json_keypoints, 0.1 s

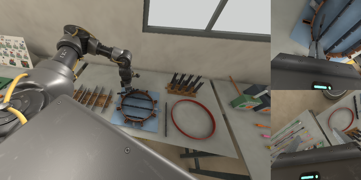R 418 -476 461, 0 0 -100, 0 100 0, 110. L 466 306 93, 0 -1 -100, -72 -69 1, 5. Base. Head 30 53. Camera 115 37 690, 52 30 -80, 50 -87 0
{"right": {"points": [418.1, -475.6, 580.6, 418.1, -540.7, 460.6, 418.2, -410.7, 460.5]}, "left": {"points": [465.8, 307.0, 212.6, 456.8, 297.7, 92.7, 474.5, 314.7, 92.6]}, "base": [0.0, 0.0, 0.000], "head": [0.524, 0.925]}

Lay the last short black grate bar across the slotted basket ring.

{"right": {"points": [417.9, -476.0, 580.5, 418.0, -541.0, 460.5, 418.0, -411.0, 460.5]}, "left": {"points": [487.5, 276.9, 213.5, 479.2, 270.2, 93.6, 495.8, 281.3, 93.5]}}
